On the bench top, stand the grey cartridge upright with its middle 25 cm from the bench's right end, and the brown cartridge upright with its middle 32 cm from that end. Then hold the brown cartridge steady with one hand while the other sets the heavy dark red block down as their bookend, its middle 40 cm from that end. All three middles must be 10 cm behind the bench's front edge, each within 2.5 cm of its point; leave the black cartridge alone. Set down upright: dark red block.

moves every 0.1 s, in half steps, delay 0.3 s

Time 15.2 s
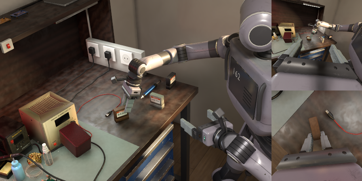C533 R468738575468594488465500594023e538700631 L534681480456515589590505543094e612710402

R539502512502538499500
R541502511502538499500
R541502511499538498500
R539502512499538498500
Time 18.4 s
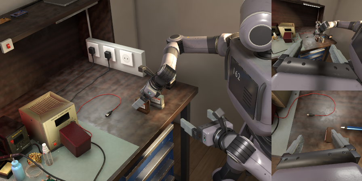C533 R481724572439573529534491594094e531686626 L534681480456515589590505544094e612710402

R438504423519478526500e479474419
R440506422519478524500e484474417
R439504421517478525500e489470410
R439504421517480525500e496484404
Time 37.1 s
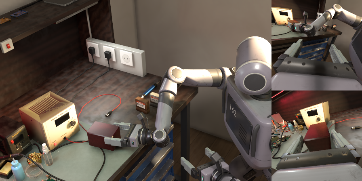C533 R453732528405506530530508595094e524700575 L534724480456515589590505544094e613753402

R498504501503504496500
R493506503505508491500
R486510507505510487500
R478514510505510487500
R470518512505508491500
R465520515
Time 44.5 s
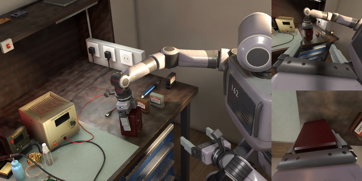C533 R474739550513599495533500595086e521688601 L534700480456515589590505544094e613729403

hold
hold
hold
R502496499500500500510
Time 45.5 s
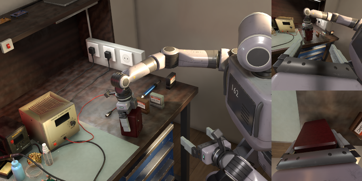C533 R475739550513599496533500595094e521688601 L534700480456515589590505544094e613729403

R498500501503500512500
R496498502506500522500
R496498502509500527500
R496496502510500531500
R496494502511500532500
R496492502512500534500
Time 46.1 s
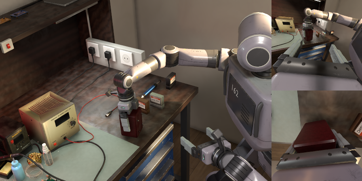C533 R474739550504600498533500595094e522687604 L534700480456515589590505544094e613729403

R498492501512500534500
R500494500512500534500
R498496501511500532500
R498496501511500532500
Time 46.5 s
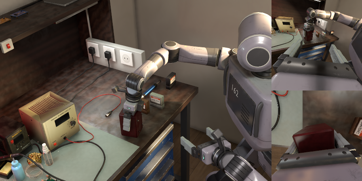C533 R473737550479598507532500595094e523684608 L534700480456515589590505543094e613729403

R501498502512500534500
R501500502512500534500
R498500501510500535500
R496502500510500535500
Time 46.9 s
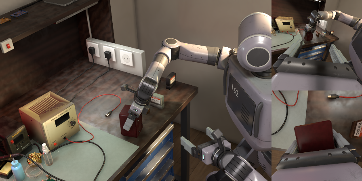C533 R473736550456588515533500595094e523682609 L534700480456515589590505543094e613729403

R496502502512500534500
R495504503511500532500
R491504504511500532500
R489506505512500534500e495504471
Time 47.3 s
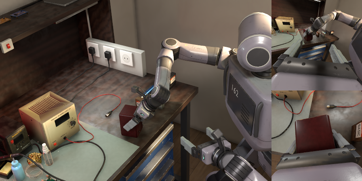C533 R473736551434572523533500595094e523682608 L534700480456515589590505544094e613729403

R490504503512500534500e495506471
R490500503511500532500
R491502504510500529500
R495500503507500523500e498504477
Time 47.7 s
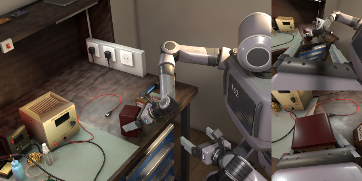C533 R471737551419551528533500595094e522683603 L534700480456515589590505544094e613729403

R498498501505500515500
R497498499503500507500
R498500501
hold
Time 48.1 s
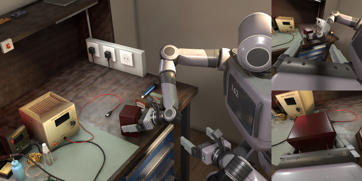C533 R469737552410530531532500595094e521685598 L534700480456515589590505544094e613729402

R500500500500500500472
R500500500
hold
hold
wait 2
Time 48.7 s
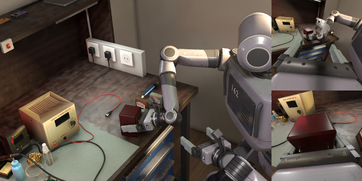C533 R469737552409526531532500595094e521685597 L534700480456515589590505544094e612729402

hold
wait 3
R500498500498502496500
R500498500496502491500
R502496499492502484500
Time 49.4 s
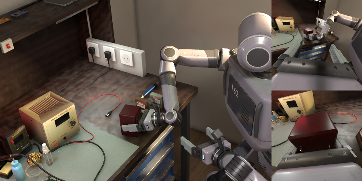C533 R469737552409526531532500595085e521685597 L534700480456515589590505544094e612729402

R504492500489504477500
R504490500484504472500
R504486498483504470500
R505484497484506468500e506478522
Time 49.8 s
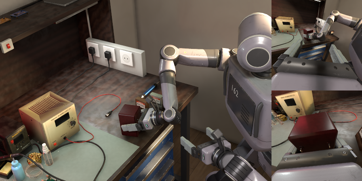C533 R469737552411533532533500594085e521684598 L534700480456515589590505544094e612729402

R507480497484506468500
R507480497482504468500
R507484497484504468500
R506488495484504468500
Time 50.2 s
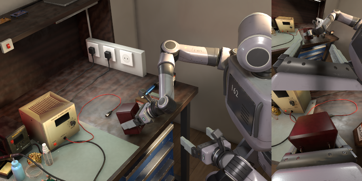C533 R470735552423557529538503593085e522681603 L534700480456515589590505544094e612729402

R505494496484506468500
R505500496484506468500
R504506494483506466500
R501512493484504468500
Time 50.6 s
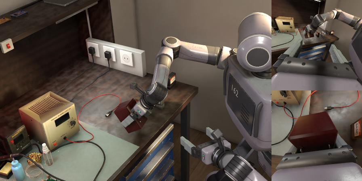C533 R471732551441577523542505591085e523679607 L534700480456515589590505544094e613729402

R500516491484504468500
R500514491484506468500
R502512490484506468500
R500512491482504468500
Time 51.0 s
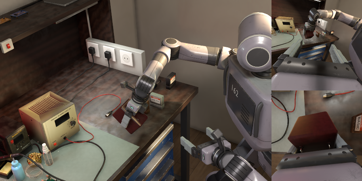C533 R472734550464592514547505588085e523682607 L534700480456515589590505544094e613729403

R500514491482504468500
R503512492484506468500
R503512492484506468500
R504510494486504471500
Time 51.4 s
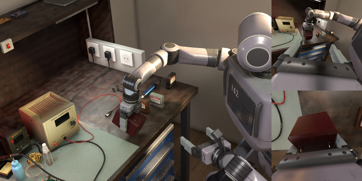C533 R472738548488599503551504586085e522686604 L534700480456515589590505544094e613729402

R505508496489504477500
R505504497492502484500
R504502498495502489500
hold
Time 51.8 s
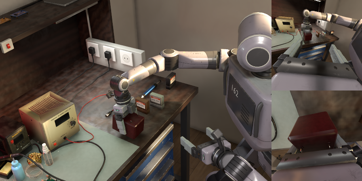C533 R472742546512599490555501584085e521691598 L534700480456515589590505544094e613729402

R500496500499500498500
hold
hold
R500496500
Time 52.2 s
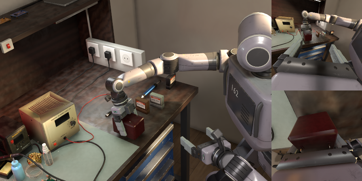C533 R473743546521597486556500583085e520693596 L534700480456515589590505544094e613729402

R500500500
R500506500
R500508500
R500508500
R500508500
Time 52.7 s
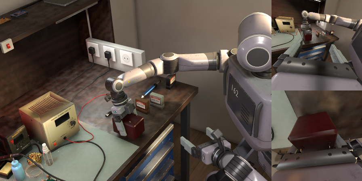C533 R473743546521597485556500583085e520693595 L534700480456515589590505544094e613729402

R500508500
R501508502
R501508502
R500496500
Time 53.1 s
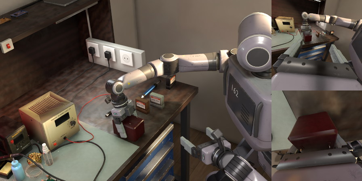C533 R473746546521597485556500583085e520694595 L534700480456515589590505544094e613729403

hold
hold
hold
hold
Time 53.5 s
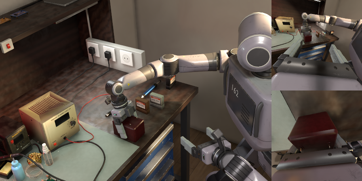C533 R473747546522596485556500583085e520694595 L534700480456515589590505544094e613729403

hold
R500498500500500500510
hold
hold
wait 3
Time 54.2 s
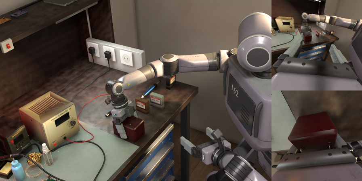C533 R473747546522596485556500583085e520694595 L534700480456515589590505544094e613729402

hold
hold
R497490504
R494474505 L498500501
R489452505 L493504508499498498500
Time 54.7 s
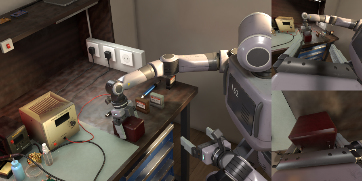C533 R473747546522597485556500583094e520694595 L534700480456515589590505544094e613729402

R486434507 L483508519496494495500
R482420513500498500500 L468516535492490493500
R482418518499496503492 L457522548491488491500
R488432521499490507500 L446528562489484487500e418500518
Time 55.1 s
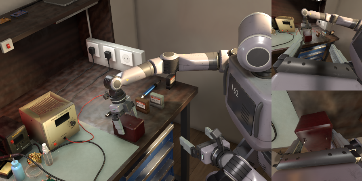C533 R471739547522597485556500583094e520691594 L533701482455516588589504544094e612729402

R496452524500484509500 L437532571487480486500e398510536
R503474530499478512500 L434534574486480485500
R510492531496472515500 L433536573486480485500
R515502531495470518500 L434536574486480485500
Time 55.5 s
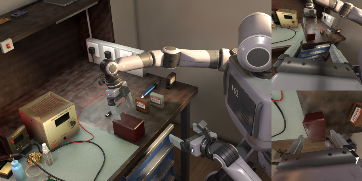C533 R469723551519597486551502586086e521683591 L523706493449527582585501553094e599727404

R516506532497468517500 L434534574486478485500
R516508532497468517500 L434534574485478483500
R516506532497468517500 L436536574485480483500
R516506532496468520500 L436536574486480485500
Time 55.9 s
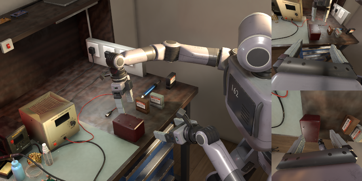C533 R471721558510599487532509594086e522682604 L509714510441541570576499565094e577730418

R517506530496468520500 L437534571486480485500
R518506532497468517500 L445532565487480486500
R515504531497468517500 L454528556488484488500
R517504530497468517500 L466520539491488491500
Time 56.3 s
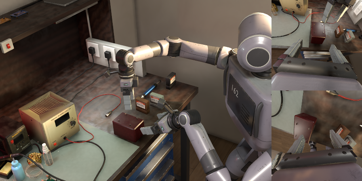C533 R474723565499599487506513599086e526683618 L495721526437555555565498576094e560728437

R517506530497470517500 L479512526496492495500
R517504530495470518500 L490506512
R515504531495468518500
R515504531497468517500
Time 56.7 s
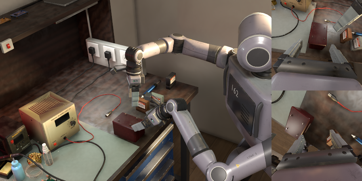C533 R478724571489598484480514597086e532686630 L486726536436564544557500582094e551723454

R517504530497468517500
R517504530498468519500
R517504530496468520500 L500500500499500498500
R516504528495468518500
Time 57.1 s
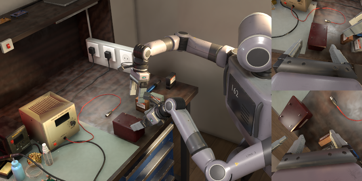C533 R481725578481596478456512589086e539688640 L485727537436564543556500583094e551722456

R518504527497470517500
R517504525496472515500
R513502523497476512500
R508502516498484510500
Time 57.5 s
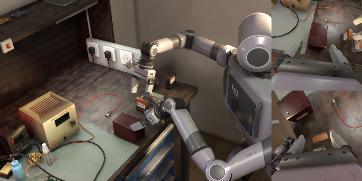C533 R485726584474592470434506575086e549691649 L485727537437565543556500583094e551722456

R504502509499490507500
R504502503499494503500
R501500502
hold
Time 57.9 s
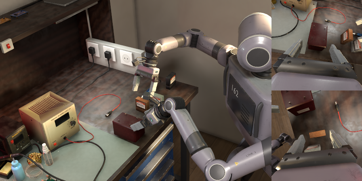C533 R488726588470589464423500564086e557692655 L485727537437565543556500583094e551722456

hold
R499504498
R499512498
R496522497
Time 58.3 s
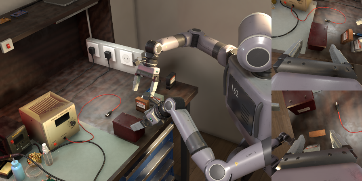C533 R488726589471588463422500563086e558692655 L485727537437565543556500583094e551722456

R496528495
R496536495500502500500
R495542494
R495546494
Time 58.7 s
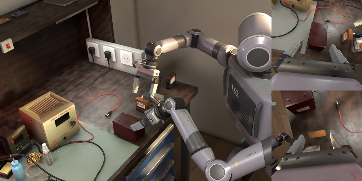C533 R487730588471588464422500563086e557693655 L485727537437565543556500583094e551722456

R495544494e494502496
R496534495
R498520496
R499510498
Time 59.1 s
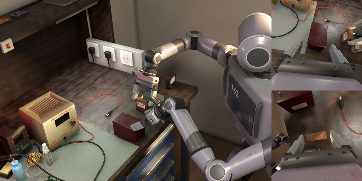C533 R486739587470588464423500563086e557695655 L485727537437565543556500583094e551722456

hold
R500500500
R500500500500500500468
hold
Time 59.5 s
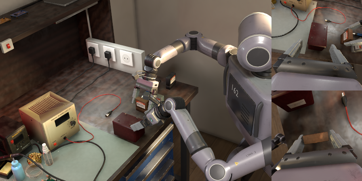C533 R486743586470588464423500563086e556695654 L485727537437565543556500583094e551722456

hold
hold
hold
hold
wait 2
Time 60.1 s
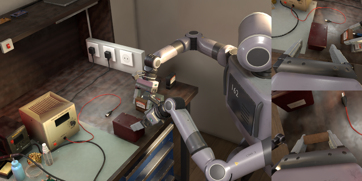C533 R486743586470588464423500563070e556695654 L485727537437565543556500583094e551722456

R505494497
R512488492500498500500
R521484483500496500500
R527484478500494500500
R531492476500492500500
R527502478500492500500
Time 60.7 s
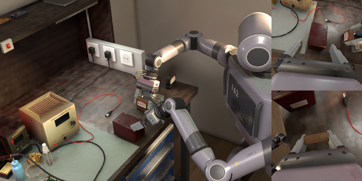C533 R487741585471588463422500563070e556695654 L485727537437565543556500583094e551722456

R517512485500494500500
R508516494500494500500
R504514498
R502510499500498500516
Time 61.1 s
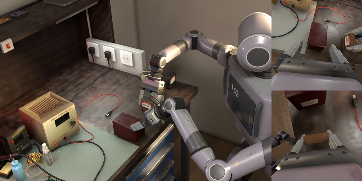C533 R493740580472588462419500558070e557695655 L485727537437565543556500583094e551722456

hold
hold
hold
hold
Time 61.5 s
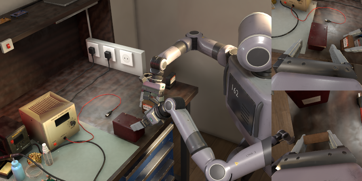C533 R494743580473588461417499556070e557695655 L485727537437565543556500583094e551722456

hold
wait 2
L495504504
R500498500500498500500 L491508509500502500500
R497496499 L483516515
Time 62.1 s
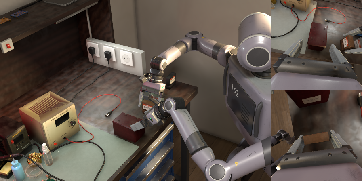C533 R494743580473588462417500556086e557695655 L485727537437565543556500583094e551722456

L476524519
L467534523
L461540526
L458542527
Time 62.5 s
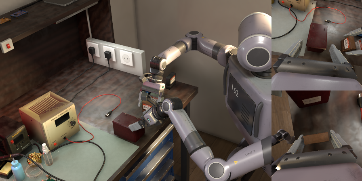C533 R494743579474588461417500556086e557695655 L483729540437565543557500582094e550722458

L459540526
L470530521
L482520513
L492508506
